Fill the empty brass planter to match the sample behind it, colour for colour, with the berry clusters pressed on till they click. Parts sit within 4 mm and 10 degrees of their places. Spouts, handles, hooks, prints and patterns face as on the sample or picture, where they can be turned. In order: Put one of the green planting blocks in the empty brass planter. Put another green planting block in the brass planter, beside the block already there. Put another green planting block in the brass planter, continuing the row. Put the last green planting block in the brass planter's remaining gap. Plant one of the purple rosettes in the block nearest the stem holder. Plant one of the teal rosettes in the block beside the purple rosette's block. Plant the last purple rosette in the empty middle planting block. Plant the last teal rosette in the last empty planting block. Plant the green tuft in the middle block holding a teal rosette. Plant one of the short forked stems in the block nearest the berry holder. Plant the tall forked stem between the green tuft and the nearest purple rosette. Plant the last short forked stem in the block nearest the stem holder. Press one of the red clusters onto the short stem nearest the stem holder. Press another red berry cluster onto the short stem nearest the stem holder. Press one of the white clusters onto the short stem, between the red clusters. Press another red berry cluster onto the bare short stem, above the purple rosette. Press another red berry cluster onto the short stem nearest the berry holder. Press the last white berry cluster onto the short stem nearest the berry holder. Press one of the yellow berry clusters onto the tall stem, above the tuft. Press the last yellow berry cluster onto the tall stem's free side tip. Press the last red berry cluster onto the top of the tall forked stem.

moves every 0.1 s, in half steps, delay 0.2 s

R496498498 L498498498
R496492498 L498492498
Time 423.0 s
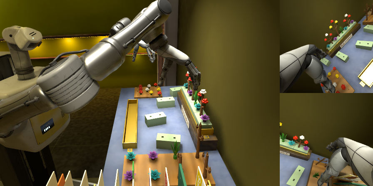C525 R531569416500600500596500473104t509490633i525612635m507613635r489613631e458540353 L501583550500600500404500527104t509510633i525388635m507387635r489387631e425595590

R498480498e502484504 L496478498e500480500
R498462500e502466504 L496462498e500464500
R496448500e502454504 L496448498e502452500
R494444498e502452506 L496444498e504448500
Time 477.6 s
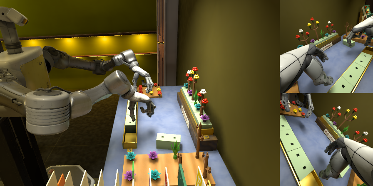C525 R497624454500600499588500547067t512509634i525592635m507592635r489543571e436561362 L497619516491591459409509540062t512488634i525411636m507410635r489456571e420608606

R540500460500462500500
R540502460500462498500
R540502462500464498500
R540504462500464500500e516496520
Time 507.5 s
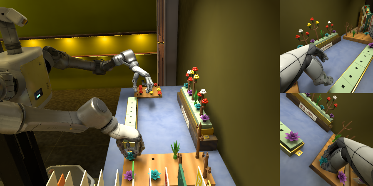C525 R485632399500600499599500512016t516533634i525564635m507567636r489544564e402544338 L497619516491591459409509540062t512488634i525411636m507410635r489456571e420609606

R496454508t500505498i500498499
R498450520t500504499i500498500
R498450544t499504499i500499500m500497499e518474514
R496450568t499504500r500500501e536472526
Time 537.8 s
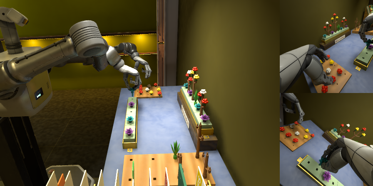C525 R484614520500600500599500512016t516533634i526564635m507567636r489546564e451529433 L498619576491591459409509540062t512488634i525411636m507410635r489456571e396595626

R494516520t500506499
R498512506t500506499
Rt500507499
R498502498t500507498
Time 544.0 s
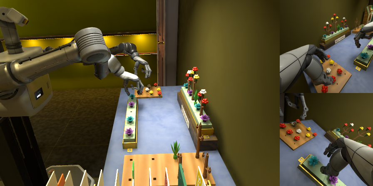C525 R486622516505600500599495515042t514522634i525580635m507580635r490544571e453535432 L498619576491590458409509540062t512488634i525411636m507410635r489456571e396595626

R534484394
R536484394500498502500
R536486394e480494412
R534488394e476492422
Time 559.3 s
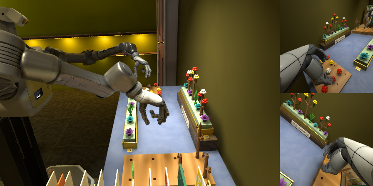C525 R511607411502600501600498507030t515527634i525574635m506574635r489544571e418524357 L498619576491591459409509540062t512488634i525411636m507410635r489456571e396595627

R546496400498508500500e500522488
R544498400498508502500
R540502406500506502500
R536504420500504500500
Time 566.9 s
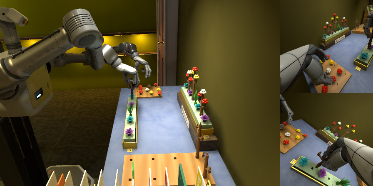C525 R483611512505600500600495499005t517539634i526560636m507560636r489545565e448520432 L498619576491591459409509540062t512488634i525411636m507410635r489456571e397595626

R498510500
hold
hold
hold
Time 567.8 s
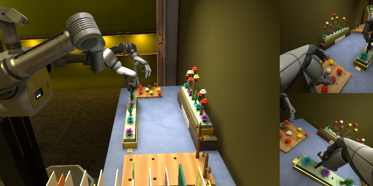C525 R483614513506600500600494498005t517539634i526560636m507560636r489545565e449523434 L498619576491591459409509540062t512488634i525411636m507410635r489456571e396595627

R500502496
R498506496500502500500
R498510498
R498510498
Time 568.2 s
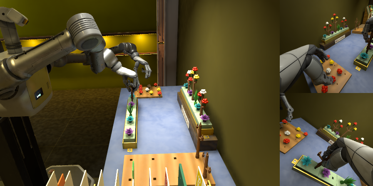C525 R484615513505600500600495495005t517539634i526560636m507560636r489545565e449523434 L498619576491591459409509540062t512488634i525411636m507410635r489456571e396595626

R498508498
hold
hold
hold
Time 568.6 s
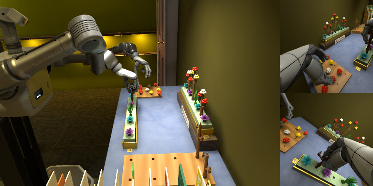C525 R484617513505600500600495495004t517539634i526560636m507560636r489545565e449525435 L498619576491591459409509540062t512488634i525411636m507410635r489456571e396595626

R496500498500500498500t502511497i499495498m500494497
R494502498500502494500t502517495i498492497m499491496r500501499
R492504500500502490500t503520493i498490496m499490495r500501497
R490506500500500490500t503519493m499490495
R492510500498500492500t503519493r500501497
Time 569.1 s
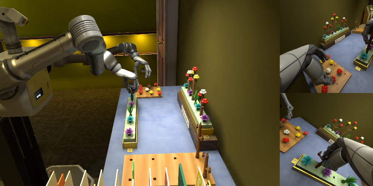C525 R483618513509600500599491494003t517540634i526559636m507560635r489546563e449525436 L498619576491591459409509540062t512488634i525411636m507410635r489456571e396595626

R494516498t502519493
R496520498
R498522498e504514510
R498522498
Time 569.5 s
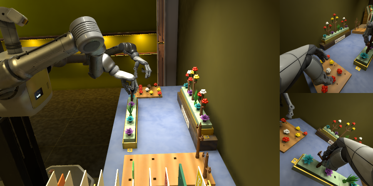C525 R482620513513599499599487494003t517540634i526559636m507560635r489546561e450527438 L498619576491591459409509540062t512488634i525411636m507410635r489456571e397595626

R498520498
R498516498
R498516498
R498516498t502519493
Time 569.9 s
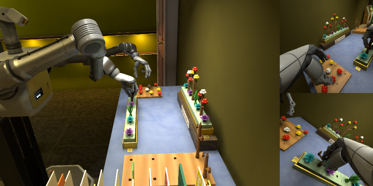C525 R482623513513599499599487494003t517541634i526559636m507560635r489546561e450528439 L498619576491591459409509540062t512488634i525411636m507410635r489456571e397595626

Rt502518493
Rt502519493
Rt502519493
Rt502522491i497488495m499489495
R498508498t503529487i496484494m499486493
R498504498t502523491i497488496m499489495
R498502498t501508498i499496499m500496499
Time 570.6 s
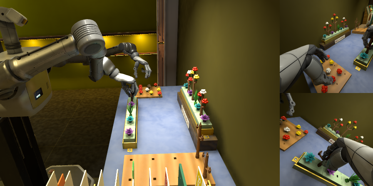C525 R482623513513599499599487494002t517541634i526560636m506560635r489546561e450529439 L498619576491591459409509540062t512488634i525411636m507410635r489456571e397595626

Rt500499500i501500500m500501500
Ri501501500
R498504498t500499499i500501499m500501499
Rt500499500m500501500
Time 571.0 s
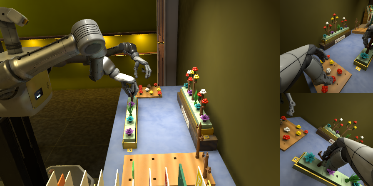C525 R482623513513599499599487494006t517539634i527561636m506562635r489546561e450529439 L498619576491591459409509540062t512488634i525411636m507410635r489456571e397595626

Rt500498500i500503500m500503500
Rt499493500i500509500m500506500r500499503
Rt499492500i500509500m500508500r500498506
Rt499495500r500497507
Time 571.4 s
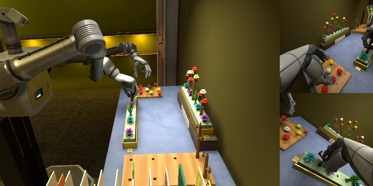C525 R482624513513599499599487494013t516536634i526565636m506565635r489546561e450529439 L498619576491591459409509540062t512488634i525411636m507410635r489456571e396595627

Rr500499506
Rr500499504
Ri499500500r500500503
hold
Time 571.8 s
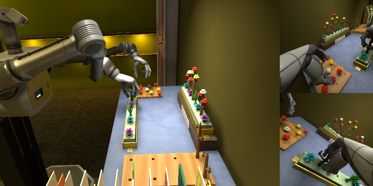C525 R482624513513599499599487494024t515531634i526571635m507571635r489544570e450529439 L498619576491591459409509540062t512488634i525411636m507410635r489456571e396595627

hold
R498488498
R498476498
R498458498
R498444496e484462494
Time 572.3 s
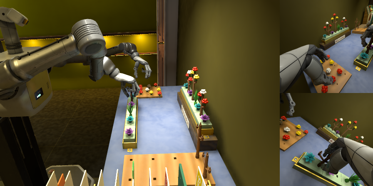C525 R482621513513599499599487494024t515531634i525571635m507571635r489544571e450527438 L498619576491591459409509540062t512488634i525411636m507410635r489456571e396595627

R500434492
R504432486t500498500i500502500m500502500
R516436466t499497500i500503500m500503500
R530440444500500502500
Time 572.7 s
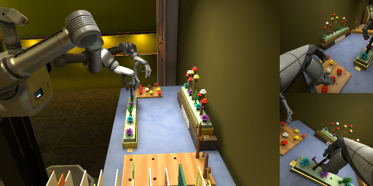C525 R483609512513599499599487494025t515530634i525572635m507571635r489544571e446519434 L498619576491590458409509540062t512488634i525411636m507410635r489456571e396595627

R540446426e488472424
R546454414500498502500e486478418
R550464408500498504500e486490414
R552472404e488500416
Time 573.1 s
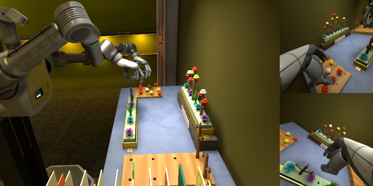C525 R490599500512599499599488495030t515528634i525574635m507574635r489544571e444514423 L498619576491590458409509540062t512488634i525411636m507410635r489456571e397595626

R554476404500500502500e486502420
R554480404500500502500e486506426
R552484404500500504500e486510430
R552486404e484512436
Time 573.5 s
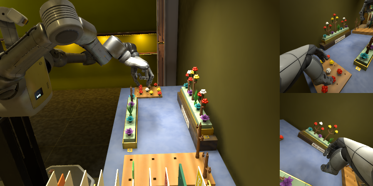C525 R503593478509600499600491496030t515528634i525574635m507574635r489544571e440512401 L498619576491590458409509540062t512488634i525411636m507410635r489456571e396595627

R554490404500498502500e484514442
R552492404e486516446
R552494402500500502500e488518452
R554496402500500502500e490520458
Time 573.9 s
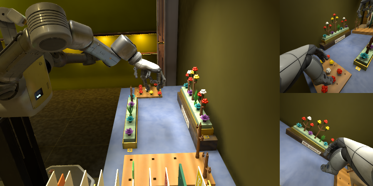C525 R514591458507600499600493497030t515528634i525574635m507574635r489544571e436514387 L498619576491590458409509540062t512488634i525411636m507410635r489456571e396595627

R554498402500498502500e492520464
R554498404e494518470
R552500404500500502500
R552502404500500502500
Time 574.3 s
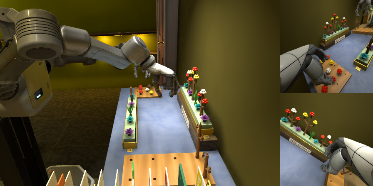C525 R524591440505600500600495498030t515528634i525574635m507574635r489544571e434517380 L498619576491591459409509540062t512488634i525411636m507410635r489456571e396595627

R552504404500500502500
R552506404500500502500
R552508404e514528498
R550508410500498500500e518530502
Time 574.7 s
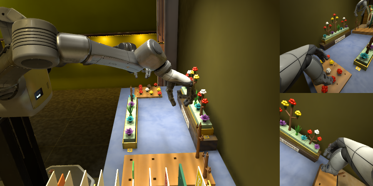C525 R536592420502600500600498498030t515528634i525574635m507574635r489544571e434522375 L498619576491591459409509540062t512488634i525411636m507410635r489456571e396595627

R542508424500498500500e520532504
R532508440500500500500e520528508
R520508460e516524508
R510506478500500500500
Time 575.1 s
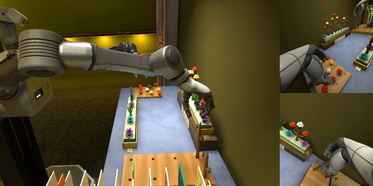C525 R547594402501600500600499499030t515528634i525574635m507574635r489544571e437529374 L498619576491591459409509540062t512488634i525411636m507410635r489456571e396595627

R502504490
hold
hold
hold
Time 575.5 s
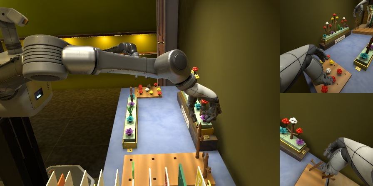C525 R549595399500600501600500499030t515528634i525574635m507574635r489544571e438531374 L498619576491591459409509540062t512488634i525411636m507410635r489456571e396595627

R496512500
R496526502498500500500
R496544500
R498554500
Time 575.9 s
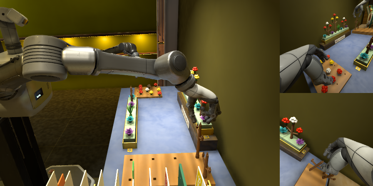C525 R549598399500600500600500499030t515528634i525574635m507574635r489544571e438532374 L498619576491591459409509540062t512488634i525411636m507410635r489456571e396595627

R498558498
R498554498e514526506
R496540498e514518508
R496522500
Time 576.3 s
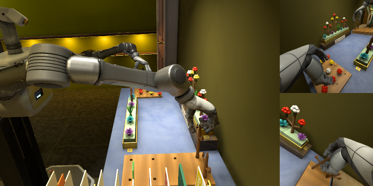C525 R549610399500600499600500499030t515528634i525574635m507574635r489544571e440537374 L498619576491591459409509540062t512488634i525411636m507410635r489456571e396595627

R496508500
hold
hold
Rt500502500i500498500m500499500
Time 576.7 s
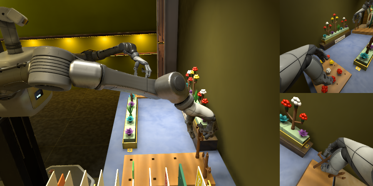C525 R549613399500600499600500499030t515528634i525574635m507574635r489544571e440538374 L498619576491591459409509540062t512488634i525411636m507410635r489456571e396595627

Rt501505500i500495500m500495500
Rt501505500i500495500
Rt501504500i500495500m500495500
Rt501503500i500495500m500495500
Rt501503500i500495500m500495500
Rt501504500i500494500m500495500
